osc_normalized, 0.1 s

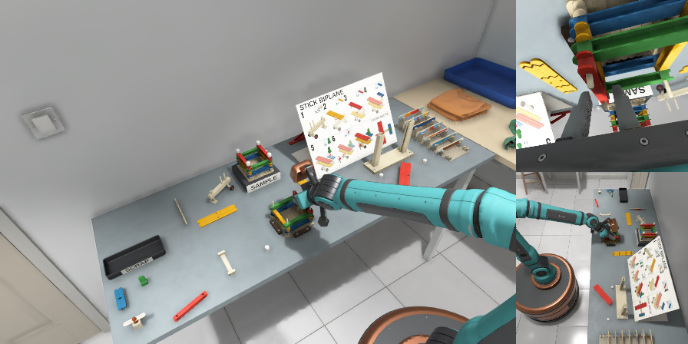R 635 -114 79, 64 -26 -72, 37 93 0, 28. Base. Camera 214 519 902, 51 -53 -67, -77 -63 -9

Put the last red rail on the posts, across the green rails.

[-0.003, 0.008, 0.050, 0.000, 0.000, 0.000, 0.48, 0.000, 0.000, 0.000]
